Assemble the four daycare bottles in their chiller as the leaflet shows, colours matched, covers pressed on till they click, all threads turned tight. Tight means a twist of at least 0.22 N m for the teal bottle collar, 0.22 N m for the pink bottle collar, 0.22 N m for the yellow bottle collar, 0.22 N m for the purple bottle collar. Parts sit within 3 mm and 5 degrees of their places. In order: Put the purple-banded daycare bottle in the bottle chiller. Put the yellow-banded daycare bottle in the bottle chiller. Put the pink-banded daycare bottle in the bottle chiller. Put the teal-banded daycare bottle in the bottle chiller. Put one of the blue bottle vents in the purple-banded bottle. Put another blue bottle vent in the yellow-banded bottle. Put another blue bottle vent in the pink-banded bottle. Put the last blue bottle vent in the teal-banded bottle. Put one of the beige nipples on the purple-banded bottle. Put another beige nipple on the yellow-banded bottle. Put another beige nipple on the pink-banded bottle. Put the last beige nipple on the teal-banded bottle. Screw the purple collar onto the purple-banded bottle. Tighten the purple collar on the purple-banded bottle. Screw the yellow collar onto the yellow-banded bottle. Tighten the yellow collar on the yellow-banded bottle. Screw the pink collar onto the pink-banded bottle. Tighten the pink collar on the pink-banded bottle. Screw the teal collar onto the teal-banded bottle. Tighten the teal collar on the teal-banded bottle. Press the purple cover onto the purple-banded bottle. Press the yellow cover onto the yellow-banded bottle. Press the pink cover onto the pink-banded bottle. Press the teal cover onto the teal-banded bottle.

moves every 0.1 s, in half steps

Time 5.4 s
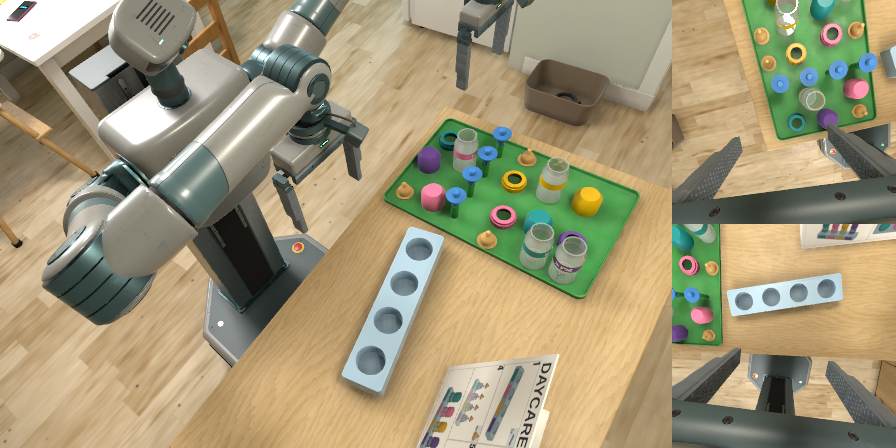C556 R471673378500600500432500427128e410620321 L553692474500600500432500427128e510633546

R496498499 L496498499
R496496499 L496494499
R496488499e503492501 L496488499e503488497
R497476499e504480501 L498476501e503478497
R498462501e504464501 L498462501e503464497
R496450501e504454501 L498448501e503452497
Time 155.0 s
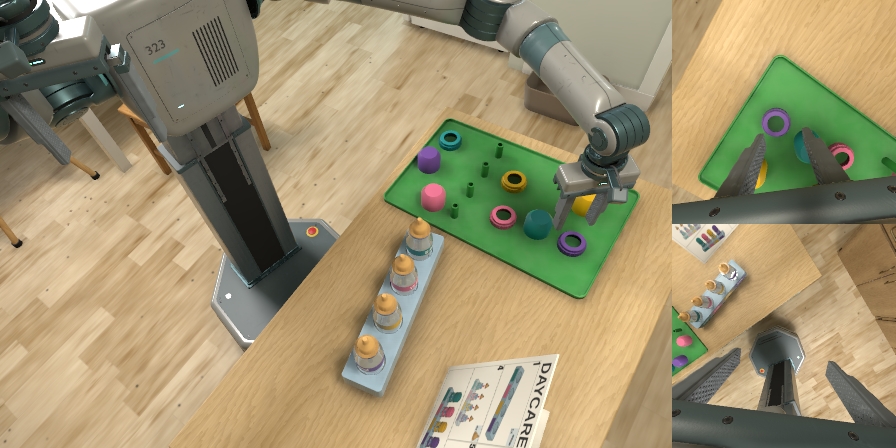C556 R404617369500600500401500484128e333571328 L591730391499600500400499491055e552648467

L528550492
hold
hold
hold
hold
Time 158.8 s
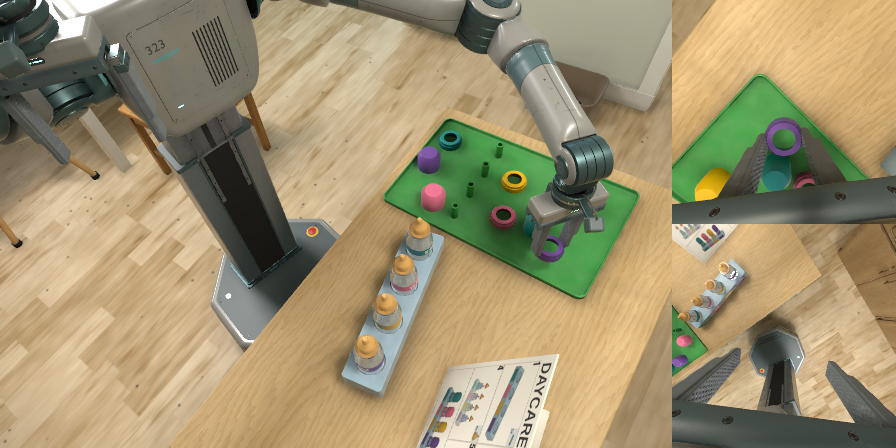C556 R404617369500600500401500484128e333571328 L574733380501600500404501473050e550650461

L373454436500472500500
L372456436499472503500
L373456436498472501500
L372458436499472503500e474492434
L373458436500472500500
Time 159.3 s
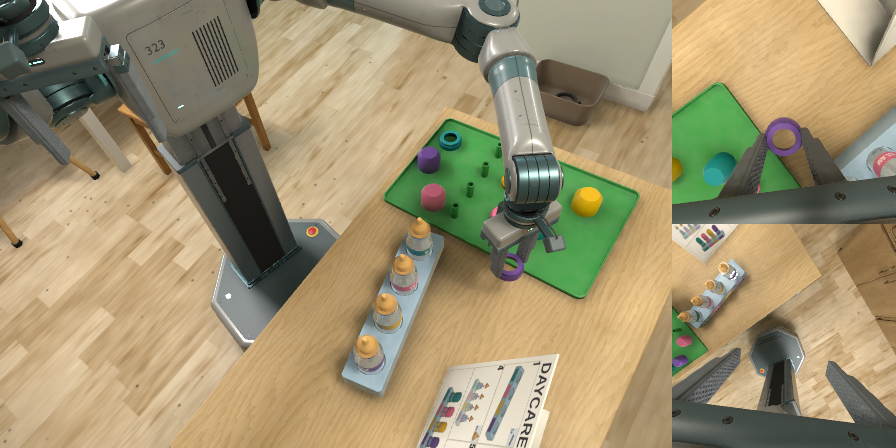C556 R404617369500600500401500484128e333571328 L550724367501600500411500455050e547649452

L372456434501472502500
L372456434500474500500
L373456436500474500500
L373458436500474500500e452488417
L374456437500472500500
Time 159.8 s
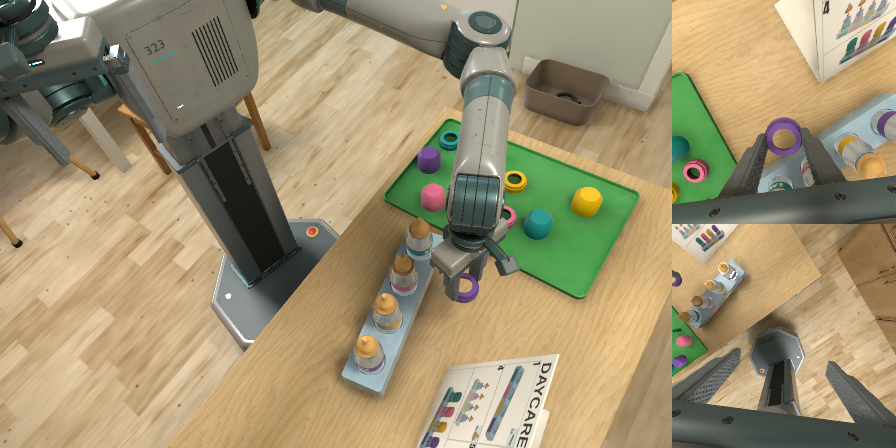C556 R404618369500600500401500484128e333571328 L525716353501600500421501439050e540647437

L374456437499472503500
L373456436499472503500
L373458436499472503500
L373458436500472500500
L374460437500474500500e420478413
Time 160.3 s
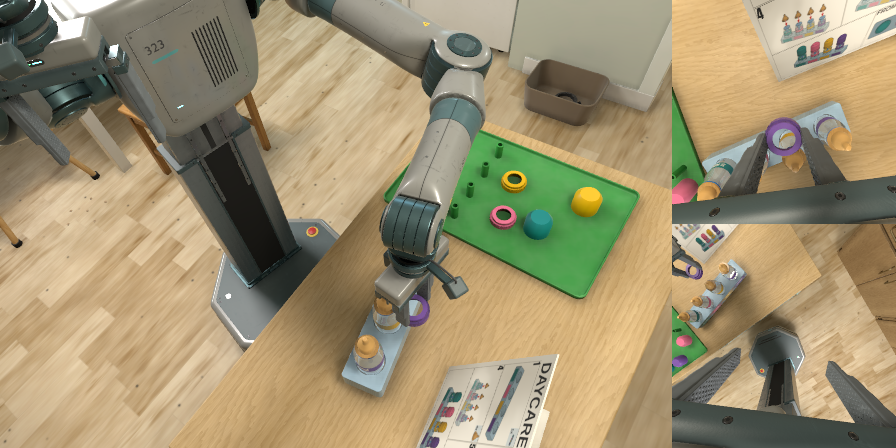C556 R404618368500600500401500484128e333571328 L501708340500600500434500425050e528645421

L378464440499474498500
L394476449
L418490460497488499500
L448498475
L474500489498498501500
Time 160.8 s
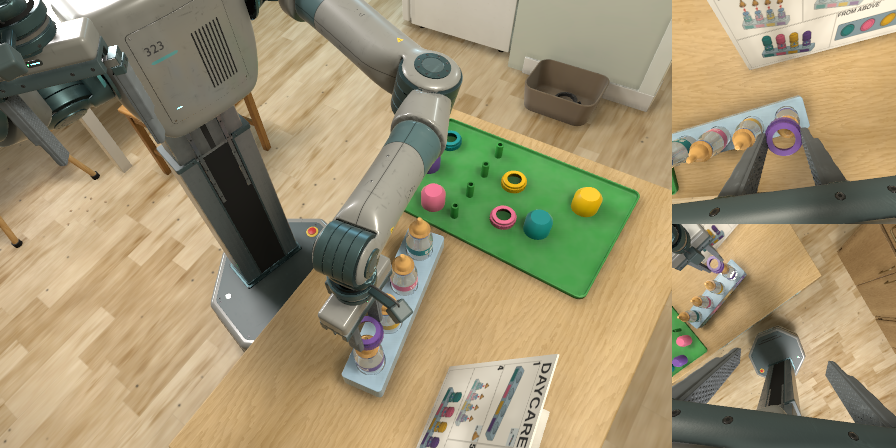C556 R404618368500600500401500484128e333571328 L481704330501600500443500418050e515642408

hold
hold
hold
hold
hold
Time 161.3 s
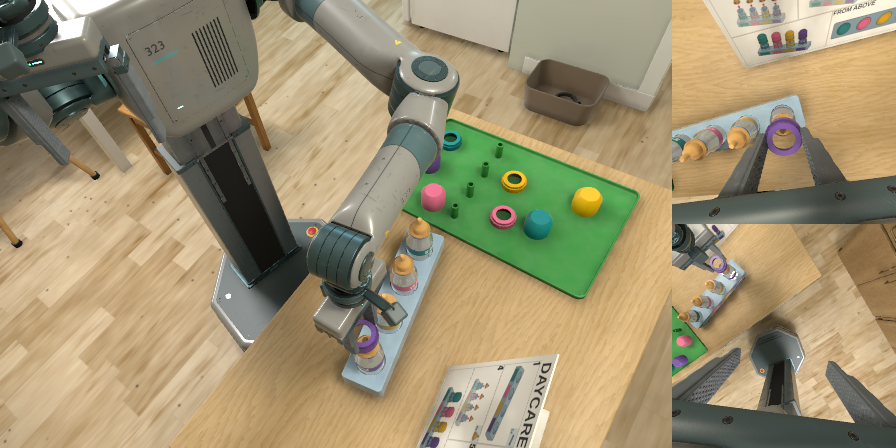C556 R404618368500600500401500484128e333571328 L480705329500600500443500418050e514642407

hold
L503498505
L504498507
hold
hold
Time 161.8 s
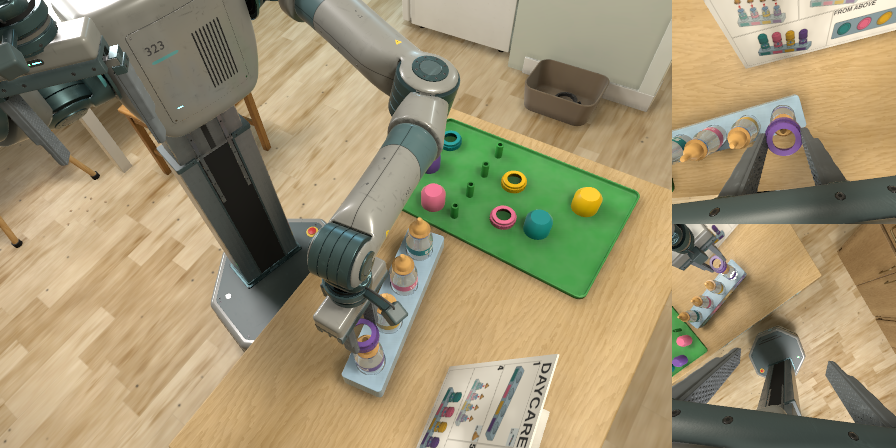C556 R404618368500600500401500484128e333571328 L480705329500600500443500418050e514642408

hold
hold
L501520502
L501540502
L501560502
L502562504
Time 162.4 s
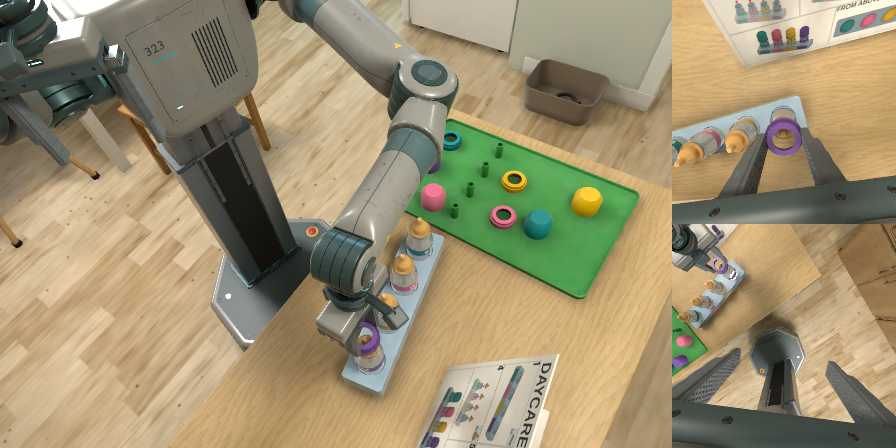C556 R404618368500600500401500484128e333571328 L480709329500600500443500418050e514645408

L502548504
L499530503
L499518503
L499512503
L501510502
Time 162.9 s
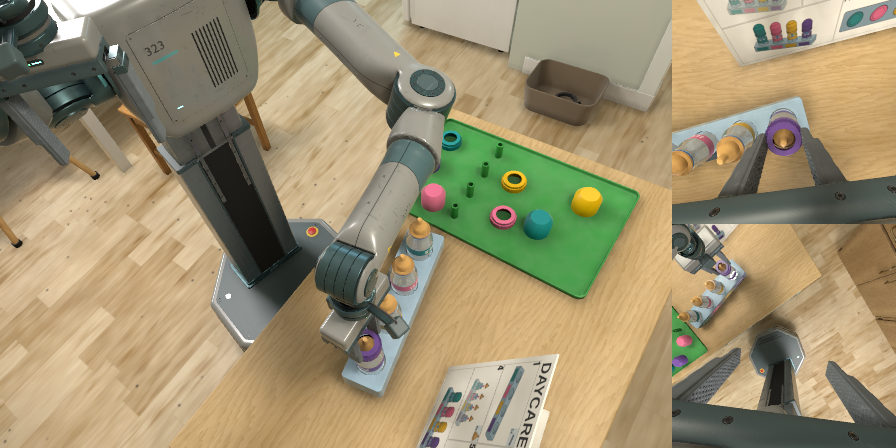C556 R404617369500600500401500484128e333571328 L481716329500600500443500418050e513649408

L500514504
L502518504
L500520504
hold
L499520503
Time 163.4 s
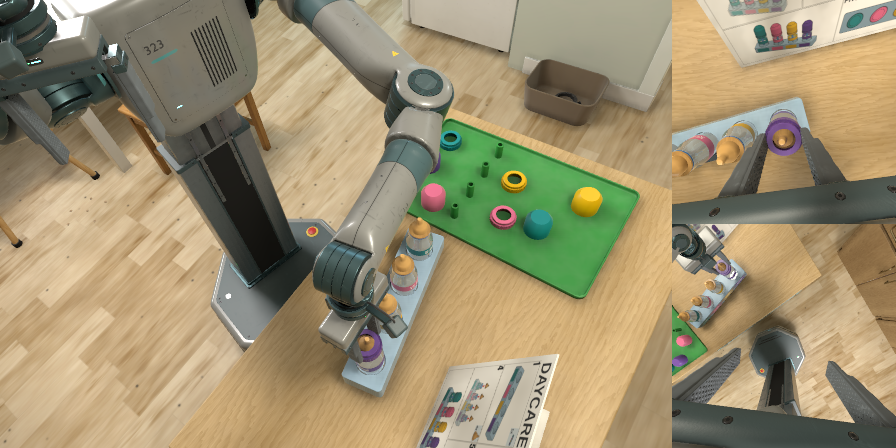C556 R404617369500600500401500484128e333571328 L481716329502600499443500418050e513649408

hold
hold
hold
L500506504
L498492505
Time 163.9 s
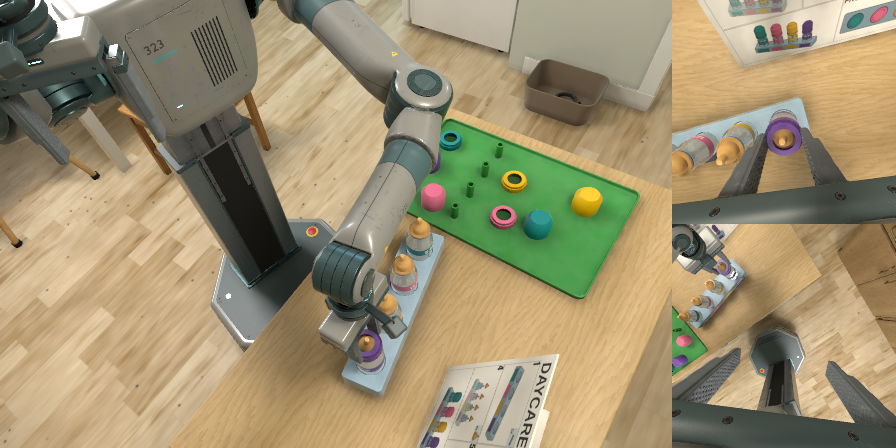C556 R404618369500600500401500484128e333571328 L481716329502600500443501418050e512649408

L500490504
hold
L500490504
L500492504
L500496504
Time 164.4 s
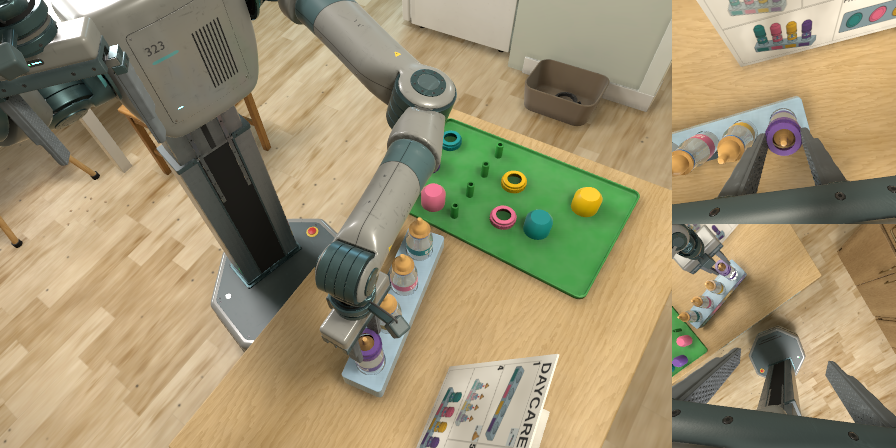C556 R404617369500600500401500484128e333571328 L481715329500600500443500418050e513649408

L501502502
L501508502
L501510502e495498496
hold
L498502505
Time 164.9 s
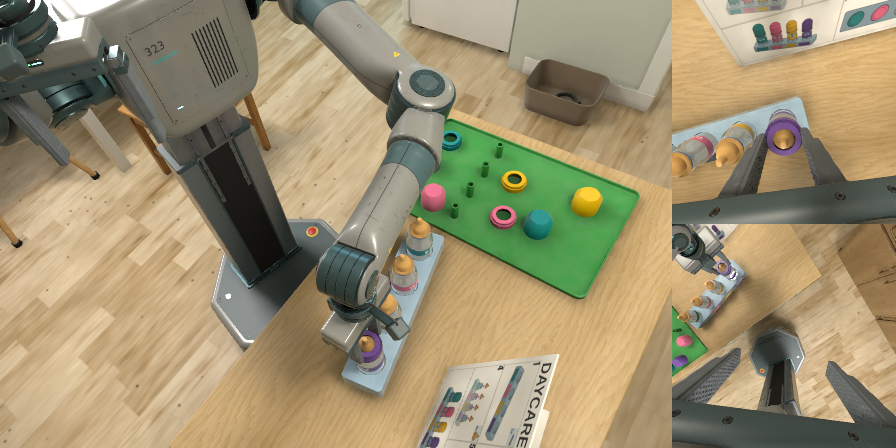C556 R404618368500600500401500484128e333571328 L481717329500600500443500418050e513649408

L498502505
L498504505
hold
L499506503
L501506502
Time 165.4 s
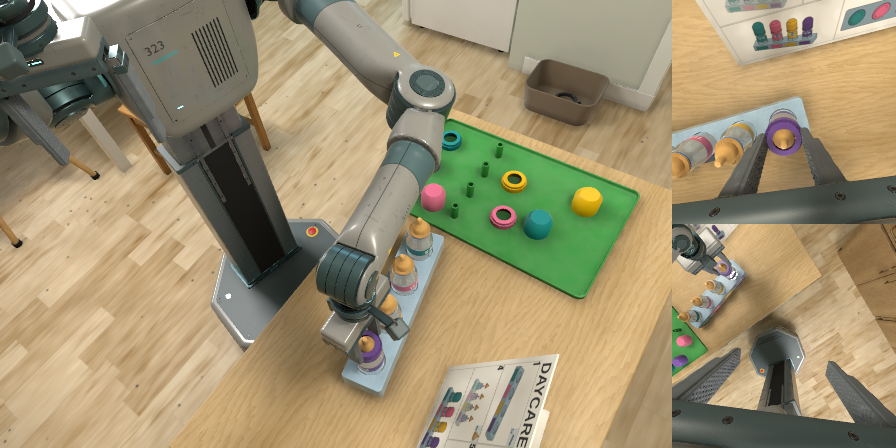C556 R404618368500600500401500484128e333571328 L481718329500600500443500418050e513649408

L499508503
L500508504
hold
hold
L500502504
L500496504
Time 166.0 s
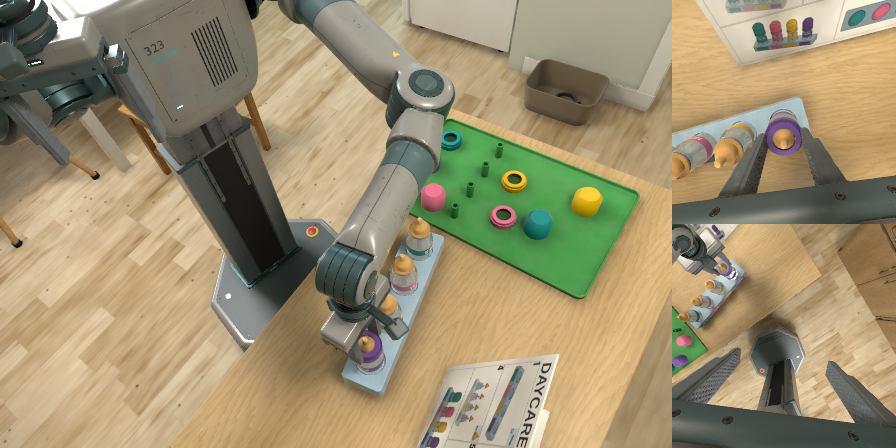C556 R404618369500600500401500484128e333571328 L481718329501600500443500418050e513649408

hold
L502496504
L502498504
L502500504
L501504502
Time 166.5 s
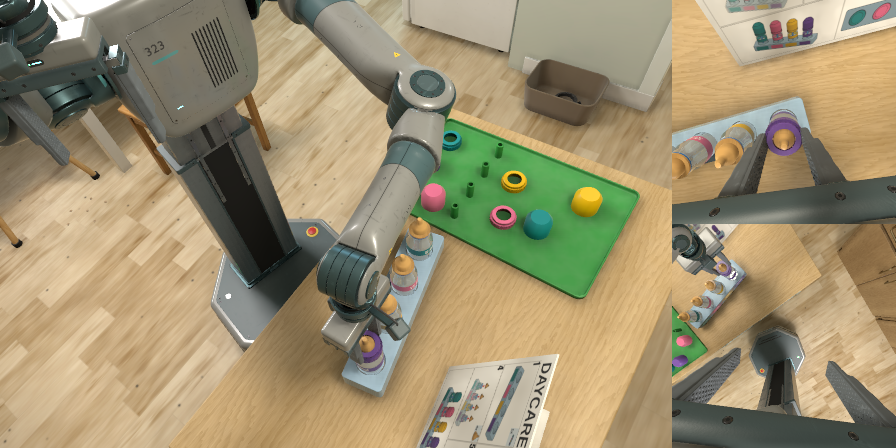C556 R404617368500600500401500484128e333571328 L481718329500600500443500418050e513649409

L501508502
hold
hold
hold
L499504503
L499506503500508500500
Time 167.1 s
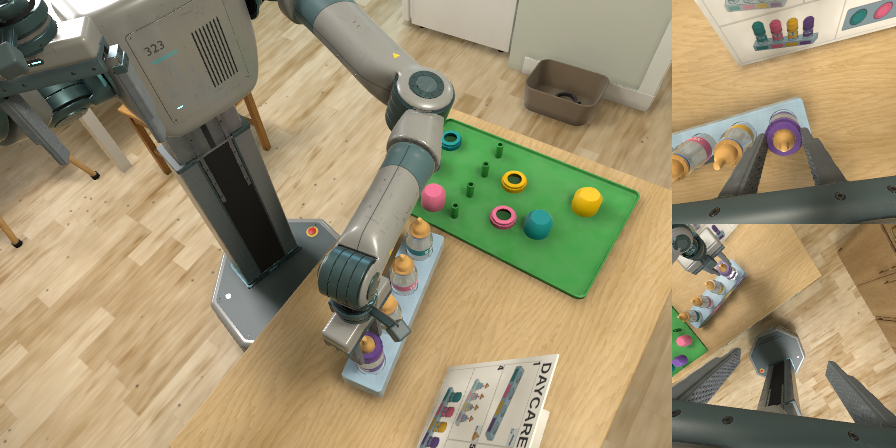C556 R404617369500600500401500484128e333571328 L481719329500600500443500418050e513650408

L499506503500546500500
L499506503500592500500
L499506503500628500500
L499506503500646500500e498488496
L499506503500654500500
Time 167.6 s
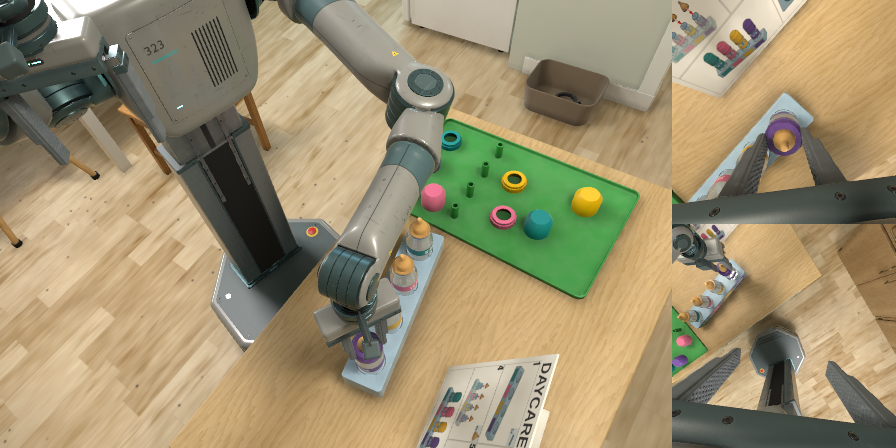C556 R404617369500600500401500484128e333571328 L481719329500600500405500470050e513649408

L499506503500656500500
L499506503498656501500e500488496
L499506503498656501500
L499506503498656501500
L499506503500658500500e498488496
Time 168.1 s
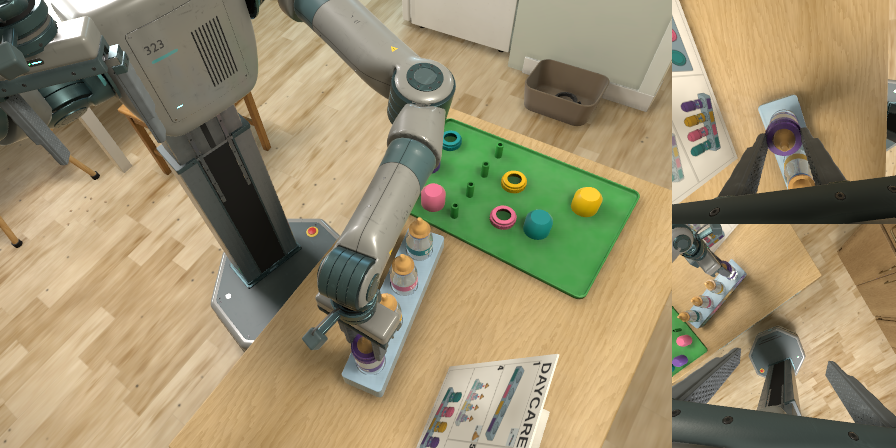C556 R404618369500600500401500484128e333571328 L481719329500600500426500567050e513646408

L499506503500658500500
L499506503500658500500
L499506503498656501500
L499506503498656501500e498494496
L499506503498656501500
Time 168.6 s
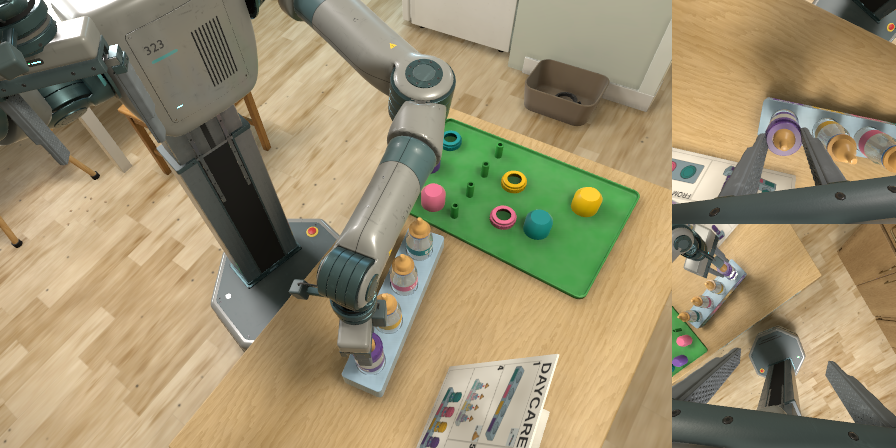C556 R404617369500600500401500484128e333571328 L481719329500600500521500598050e513643407

L499506503498656501500
L499506503500658500500e499490498
L499506503500658500500
L499506503500658500500
L499506503501648502500
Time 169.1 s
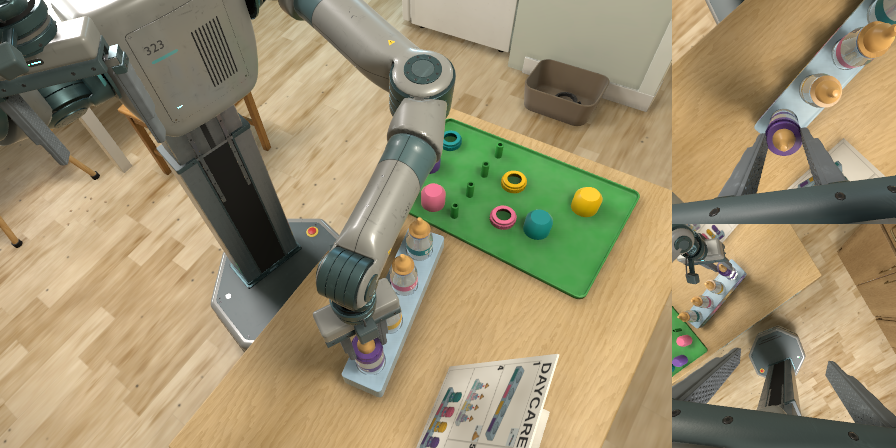C556 R404618369500600500401500484128e333571328 L481719329501600500595499530050e514641407

L499502503499610503500
L499498503499564503512
L499496503
L499496503500510500500
hold
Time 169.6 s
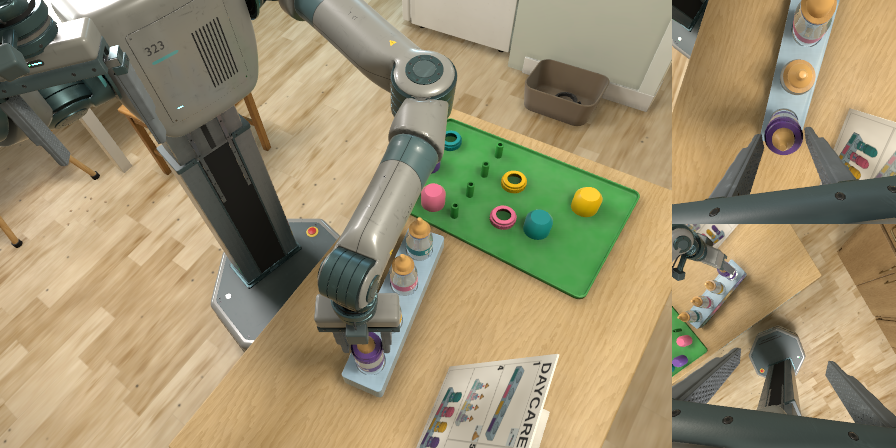C556 R404618368500600500401500484128e333571328 L481719329500600500600500493062e514641407

L500496504500494500500
L500496504500454500500e496498497
L500498504500408500500
L501498502500370500500
L499498503500354500500e494510497
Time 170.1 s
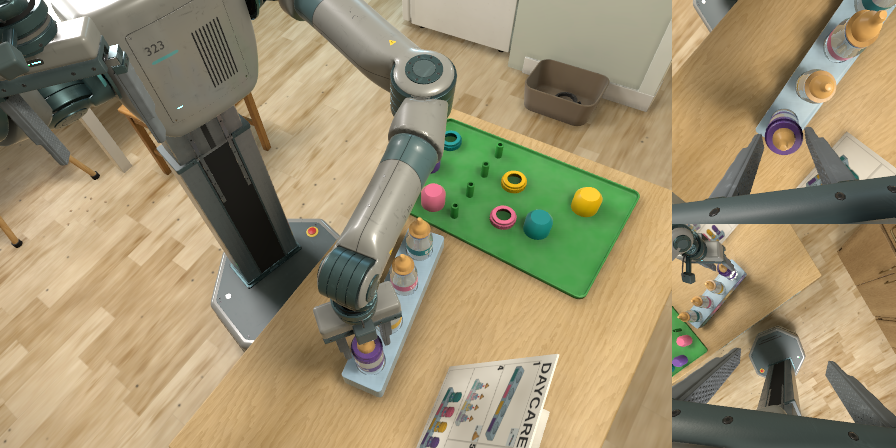C556 R404617368500600500401500484128e333571328 L481719329500600500592500538062e514641407

L499498503499348498500
L499498503499346498500
L500498504499344498500e498506501
L500498504500344500500
L502498504500344500500
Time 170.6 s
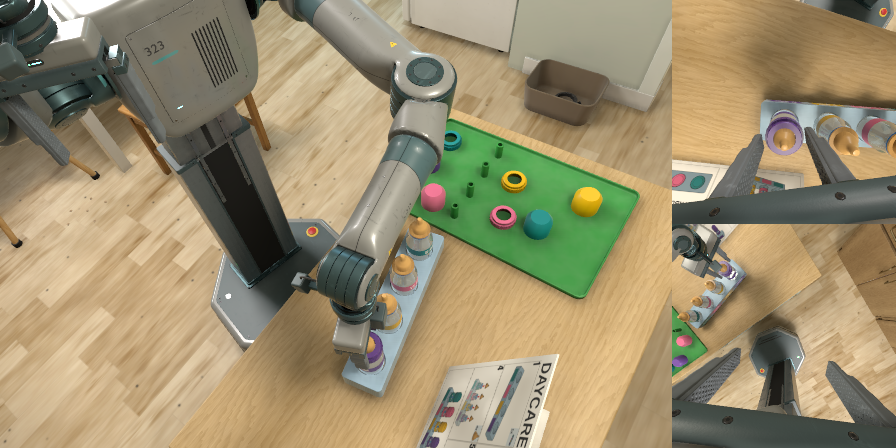C556 R404618368500600500401500484128e333571328 L481719329500600500514500599062e514642407

L499498503500346500500
L499500503500346500500e493514499
L499498503500346500500
L500498504500344500500
L500498504500344500500e495512498
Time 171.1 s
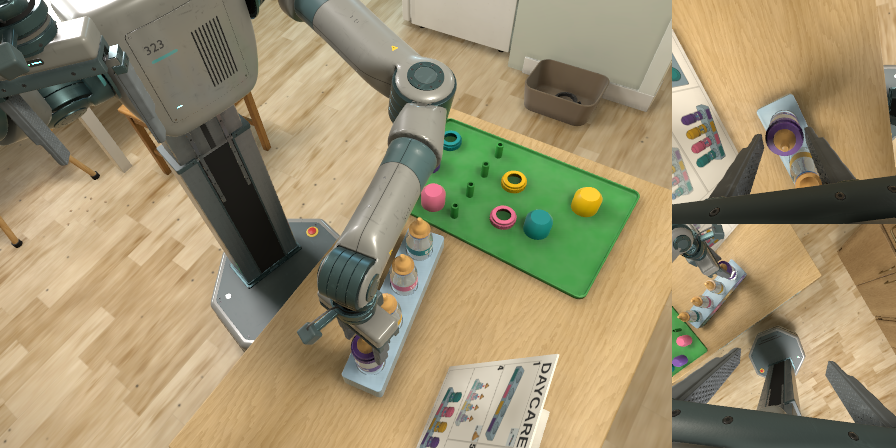C556 R404618368500600500401500484128e333571328 L481719329500600500421500561062e514645408

L500498504500344500500
L502498504500346500500
L500498504500346500500
L499498503500346500500e491516496
L499498503500344500500
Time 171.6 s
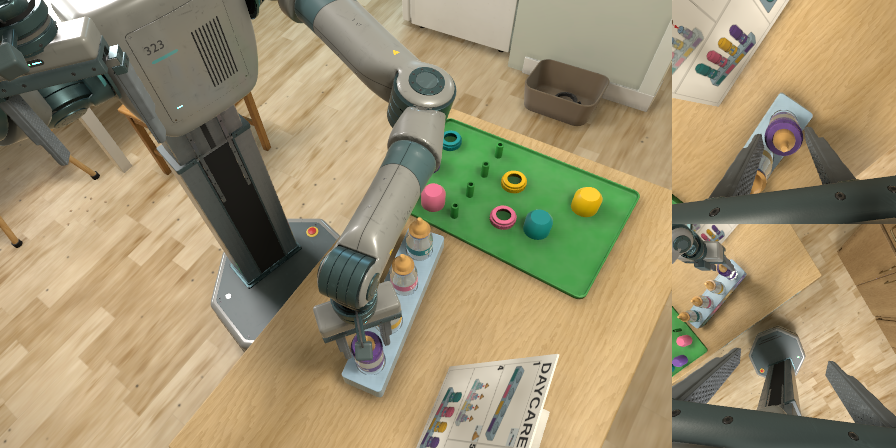C556 R404618368500600500401500484128e333571328 L481719329500600500407500463062e513648408

L499498503500344500500
L502498504500344500500e493516499
L500498504500354500500
L502498504500392500500
L500500504500438500500
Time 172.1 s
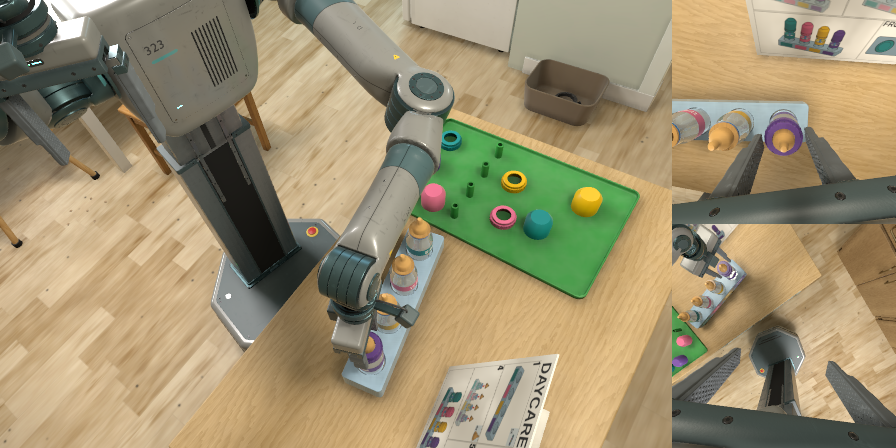C556 R404618368500600500401500484128e333571328 L481719329500600500475500403062e512651409

L499498503500474500500
hold
hold
hold
L500498504500500500460
L500498504500500500460
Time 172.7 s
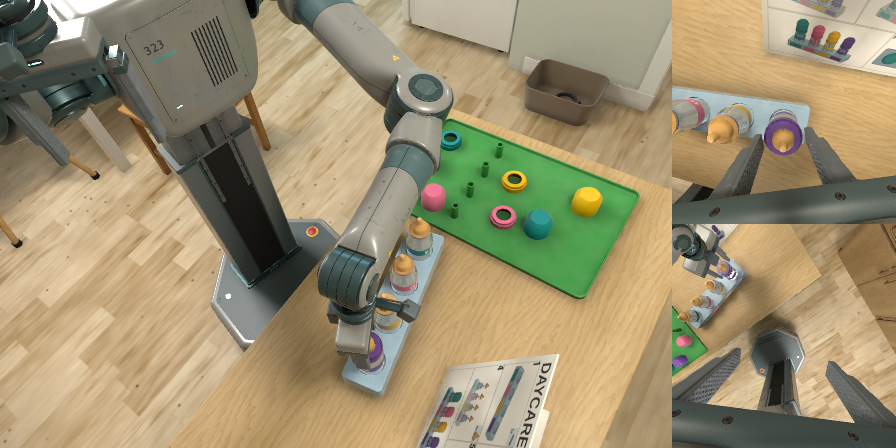C556 R404618368500600500401500484128e333571328 L481719329500600500482500402056e512651408

L500498504500500500460
L502498504500500500490
L501498502500500500490
L501502502500500500490
L499506503500508500500
L500508504500546500500
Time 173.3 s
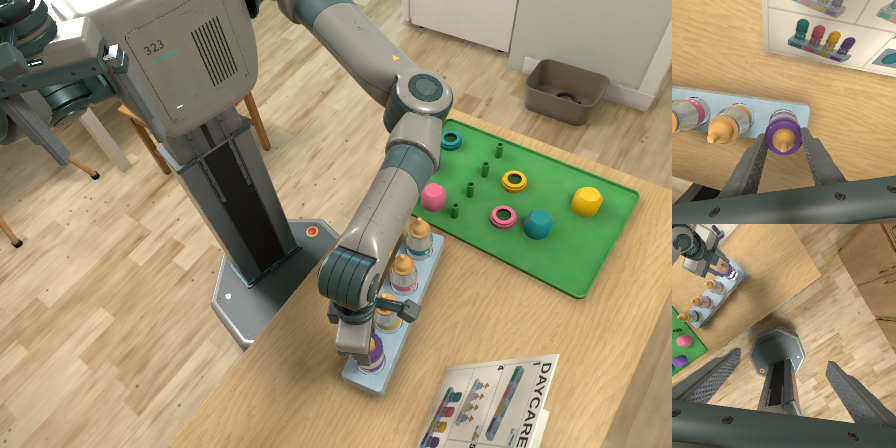C556 R404617369500600500401500484128e333571328 L481719329500600500482500402050e512651408

L500508504498592501500e500494496
L500508504500630500500e504484498
L501508502500648500500
L501508502500654500500
L501508502500656500500
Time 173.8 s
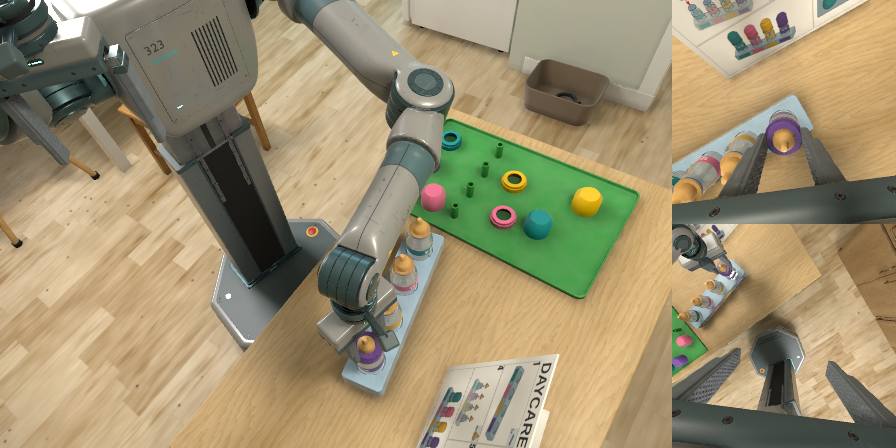C556 R404618369500600500401500484128e333571328 L481719329500600500419500442050e513648408

L500508504500656500500e497490495
L500508504500656500500e499490498
L500508504500656500500e501484497
L499508503500656500500
L499508503500656500500
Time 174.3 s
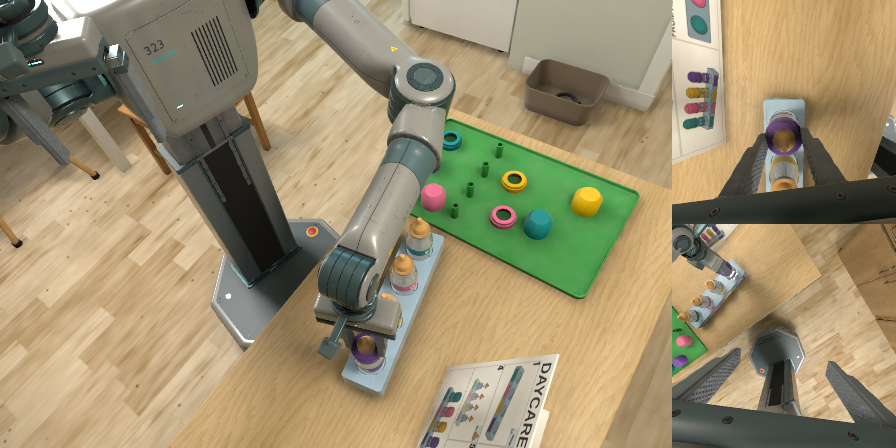C556 R404618369500600500401500484128e333571328 L481719329500600500409500541050e513645408

L499508503500658500500
L499508503500658500500
L499508503498658501500e498492496
L499508503498656501500e498492496
L499508503498656501500e498492496
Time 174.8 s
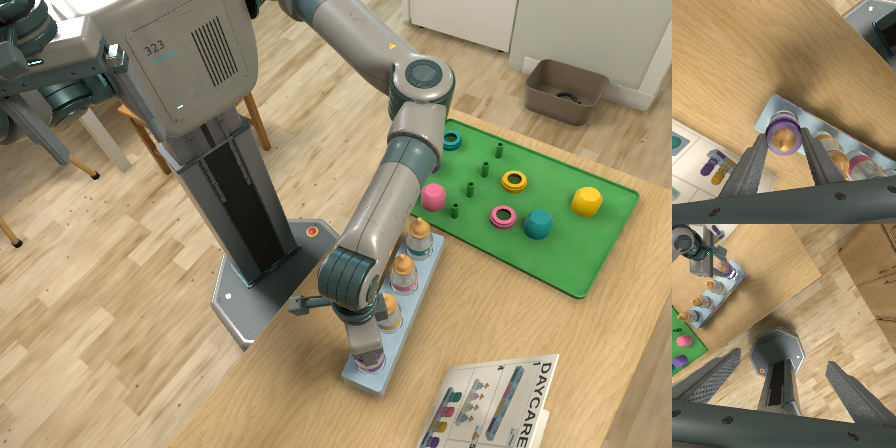C556 R404617369500600500401500484128e333571328 L481720329500600500490500600050e513643407

L499508503498656501500e499494498
L499508503498656501500
L499508503498658501500
L499506503498650501500
L499502503498610501500
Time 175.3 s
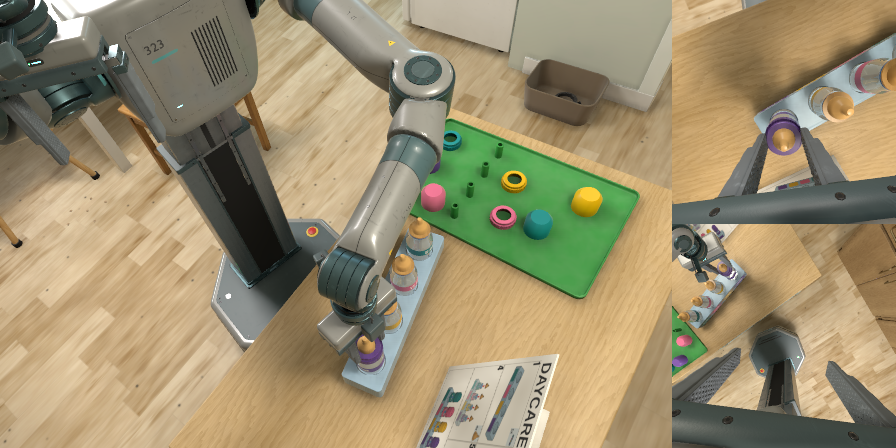C556 R404618369500600500401500484128e333571328 L481720329500600500581499559050e513641407

L499498503498564501512
hold
L499496503500502500500
L500494504500456500500e496498497
L500496504500410500500
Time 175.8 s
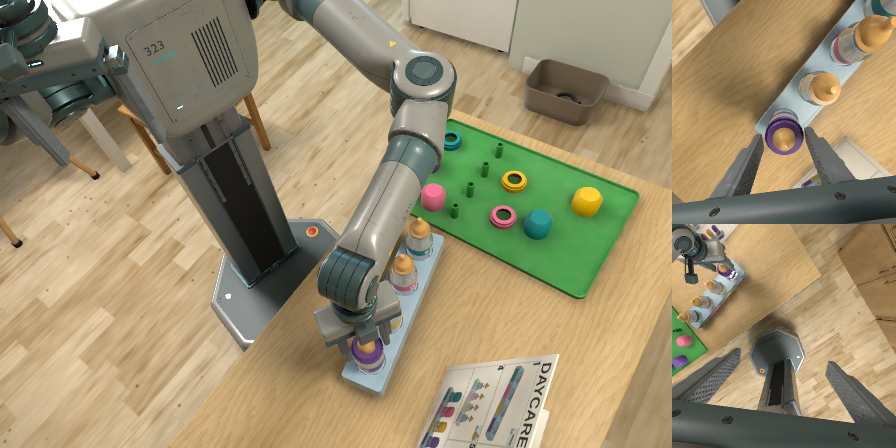C556 R404618368500600500401500484128e333571328 L481720329500600500592500539062e514641407

L500498504500372500500
L500498504500354500500e497506499
L499498503500348500500
L499498503500346500500
L499498503500346500500
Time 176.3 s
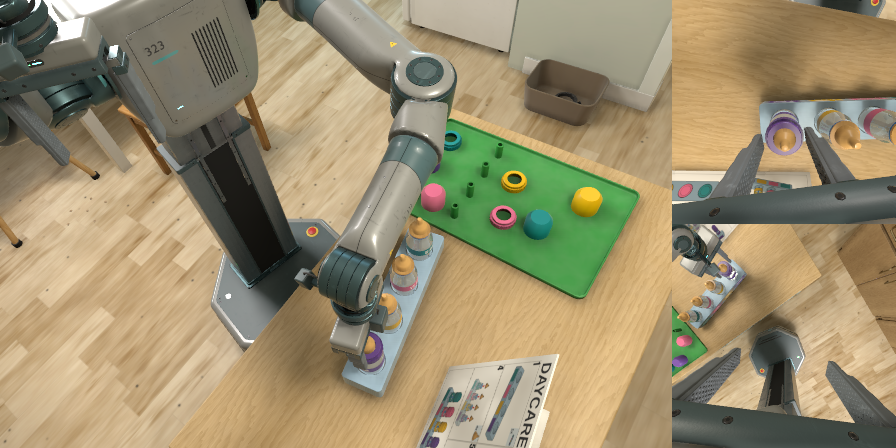C556 R404618368500600500401500484128e333571328 L481720329500600500524500597062e514642407

L500498504500344500500e495512498
L502498504499344498500
L502498504499344498500
L500498504500346500500e495512498
L500500504500346500500
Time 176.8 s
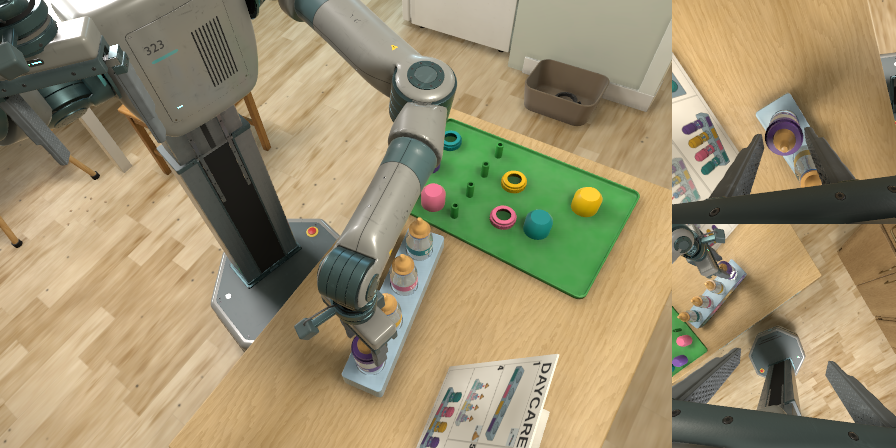C556 R404618368500600500401500484128e333571328 L481720329500600500428500569062e514645408

L499498503500346500500
L499498503500344500500e491516496
L499498503500344500500
L502498504500344500500e495512498
L500498504500346500500
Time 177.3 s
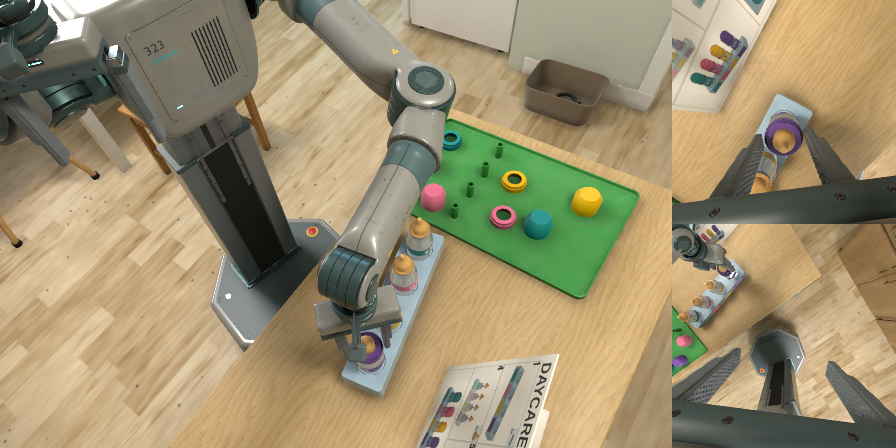C556 R404618368500600500401500484128e333571328 L481720329500600500404500472062e513647408

L500498504500346500500
L500498504500346500500
L499498503500352500500e494514501
L499498503500390500500
hold
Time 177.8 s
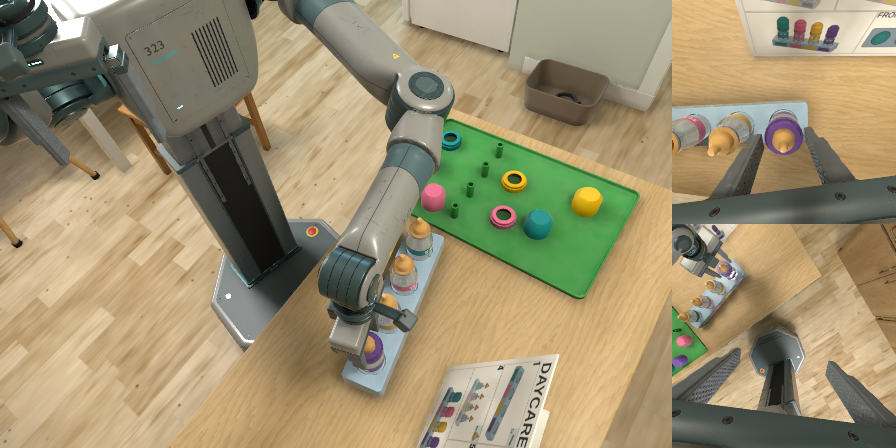C556 R404617368500600500401500484128e333571328 L481720329500600500471500404062e513650408

hold
hold
hold
hold
L502498504500500500460
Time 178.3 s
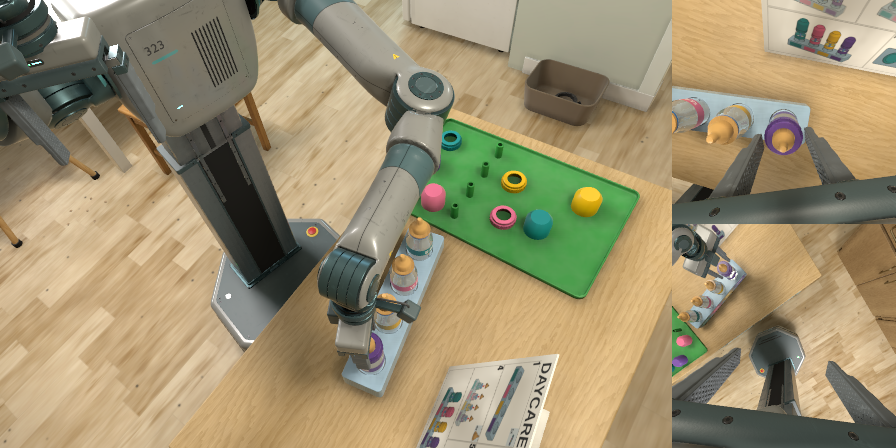C556 R404618368500600500401500484128e333571328 L481720329500600500482500402062e513650408

L502498504500500500460
L502498504500500500460
L499498503500500500490
L499498503500502500490
L499502503500516500490
L500506504500538500500
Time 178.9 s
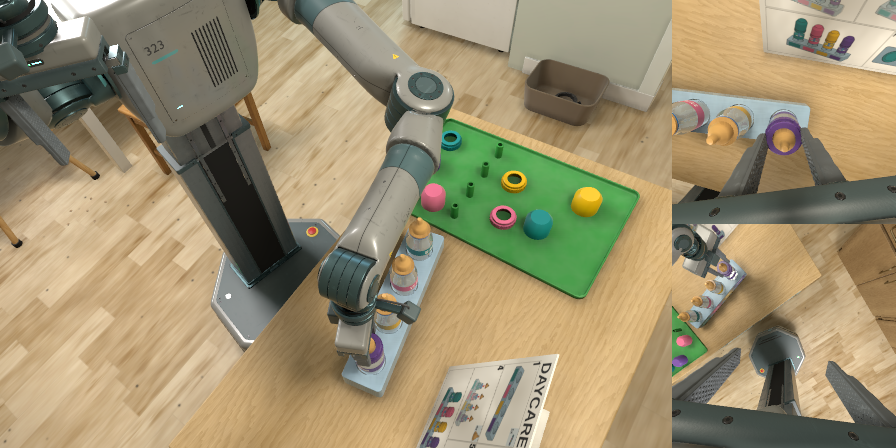C556 R404618369500600500401500484128e333571328 L481720329500600501478501402050e512650408

L500508504498576501500
L500510504498612501500
L499510503500638500500
L499510503500650500500e497488495
L499510503500654500500e496488493
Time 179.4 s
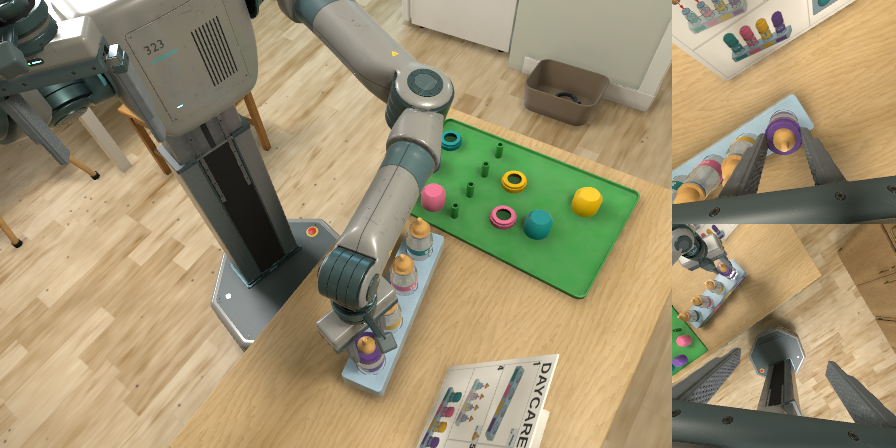C556 R404617369500600500401500484128e333571328 L481720329500600500416500446050e513649408

L499512503500656500500e501484497
L499512503500656500500
L499512503500656500500
L499514503500656500500
L499514503500656500500
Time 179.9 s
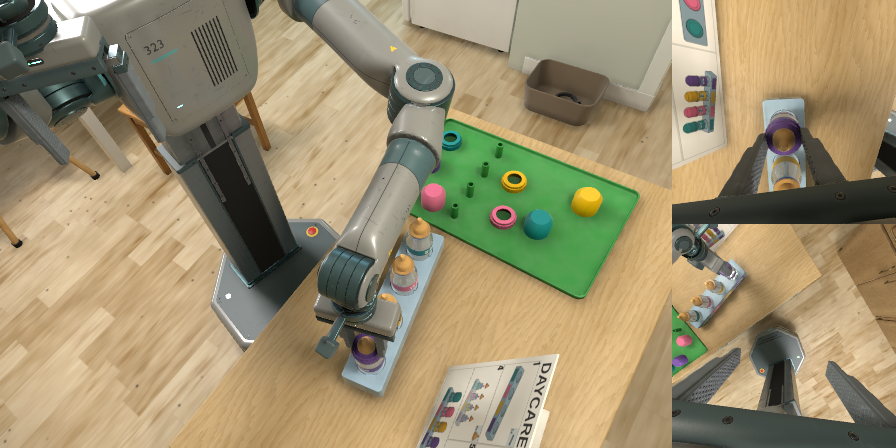C556 R404618369500600500401500484128e333571328 L481720329500600500411500545050e513646408

L499516503500656500500e496498497
L499516503500658500500e499492498
L499516503500658500500
L499516503500658500500
L499518503501656502500
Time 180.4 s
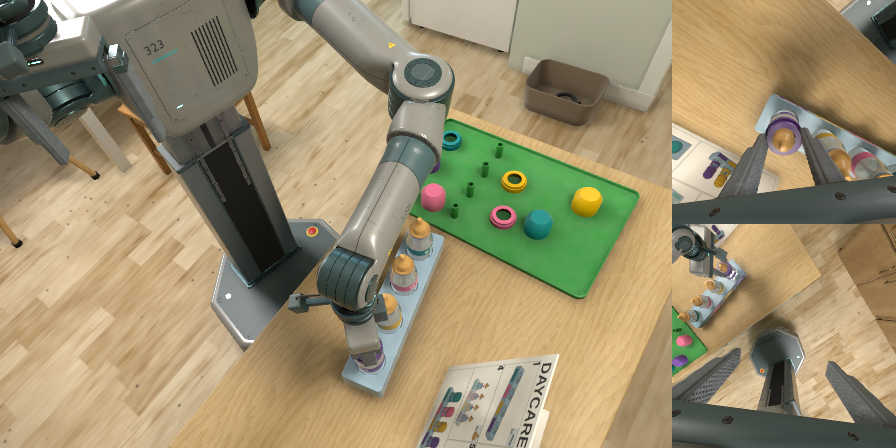C556 R404618369500600500401500484128e333571328 L481720329501600500495500600050e513643407

L499518503501656502500e497500499
L499518503501656502500e498498501
L499520503500656500500e497500499
L499520503500656500500e498502501
L499522503501652502500e495506498
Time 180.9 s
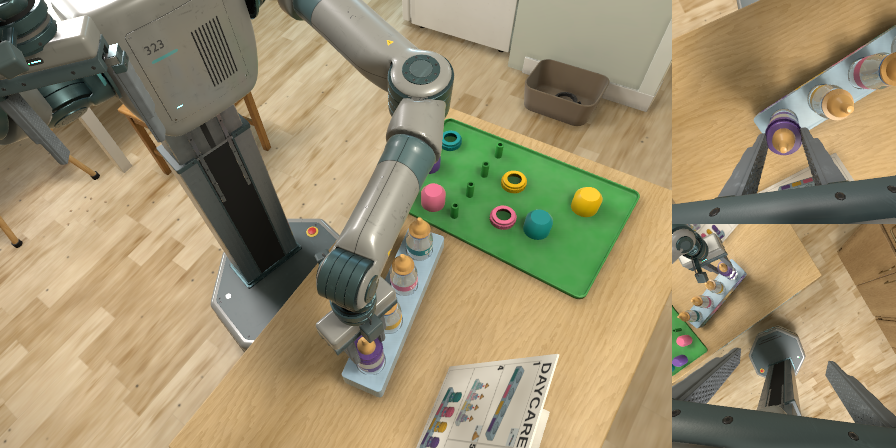C556 R404617369500600500401500484128e333571328 L481720329501600500584499555050e513641407

L500526504501626502500
L500532504501598502500
L500534504501574502500
L500536504500562500500
L500538504500558500500
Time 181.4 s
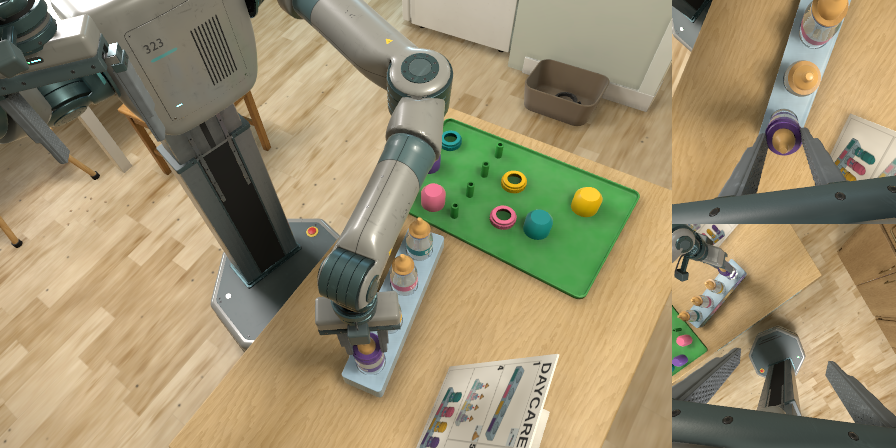C556 R404617369500600500401500484128e333571328 L481720329500600500600500497050e513641407

L500538504500554500500
L500538504501542502500
hold
hold
hold
